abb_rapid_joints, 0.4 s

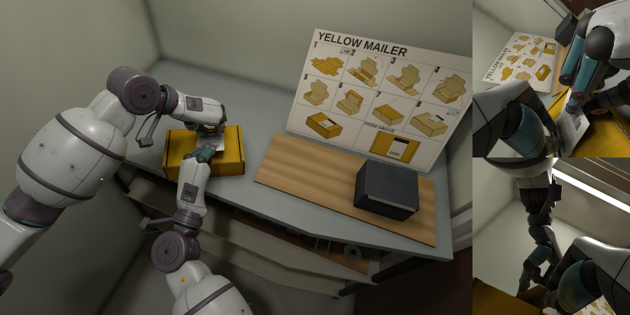R joints 20 14 -41 96 -93 -53 104, 711 -43 961, 94 -12 -31, 29 -13 95, 0, tips 22 46 153, 25 62 154, 9 56 81. L joints 48 12 -32 84 45 -66 -50, 794 -31 950, 39 1 -92, -25 96 -10, 1, tips 21 -43 153, 24 -73 155, 9 -55 93. Torso joints 558. Base. Camera 337 -177 1463, 58 9 -81, 14 -99 -1
T_ROB_R: MoveAbsJ [20.0,14.4,-41.1,96.3,-92.5,-52.8,104.2], vmax, fine, tool0;
T_ROB_R: g_MoveTo 0.0;
T_ROB_R: Set_thumb [21.9,46.3,153.4];
T_ROB_R: Set_index [25.4,62.0,154.3];
T_ROB_R: Set_middle [8.7,55.5,81.2];
T_ROB_L: MoveAbsJ [47.9,12.3,-32.3,84.4,45.3,-66.1,-49.7], vmax, fine, tool0;
T_ROB_L: g_MoveTo 1.0;
T_ROB_L: Set_thumb [20.9,-42.6,152.8];
T_ROB_L: Set_index [24.1,-73.3,155.4];
T_ROB_L: Set_middle [8.5,-54.6,92.9];
Set_torso [558.1];
Set_base [0.0,0.0,0.0];

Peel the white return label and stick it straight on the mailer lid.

T_ROB_R: MoveAbsJ [20.1,14.3,-41.1,96.3,-92.5,-52.7,104.2], vmax, fine, tool0;
T_ROB_R: Set_thumb [23.4,55.7,150.5];
T_ROB_R: Set_index [26.4,58.2,153.2];
T_ROB_R: Set_middle [8.8,55.5,80.7];
T_ROB_L: MoveAbsJ [47.5,12.3,-32.5,84.0,45.3,-65.5,-50.1], vmax, fine, tool0;
T_ROB_L: g_MoveTo 1.2;
T_ROB_L: Set_thumb [21.5,-43.0,153.1];
T_ROB_L: Set_index [24.1,-73.3,155.5];
T_ROB_L: Set_middle [8.2,-54.6,93.1];
Set_base [-0.1,0.0,0.0];
